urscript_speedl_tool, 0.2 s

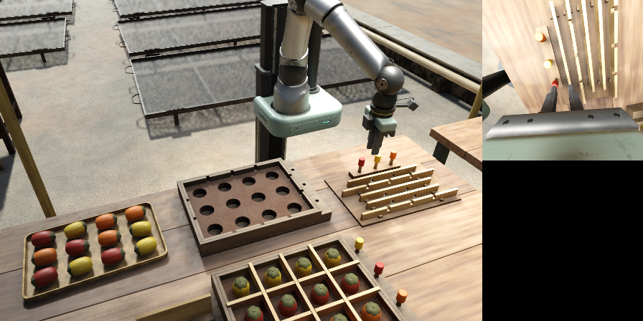R 396 670 974, 0 100 1, 17 1 -98, 21. Base. Camera 802, -1 59 81, 100 1 0

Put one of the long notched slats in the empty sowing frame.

speedl(in_tool([0.170, 0.118, 0.070, -0.02, -0.03, -0.46]), a=5)
rq_move(205)
set_base([0.000, 0.000, 0.00])
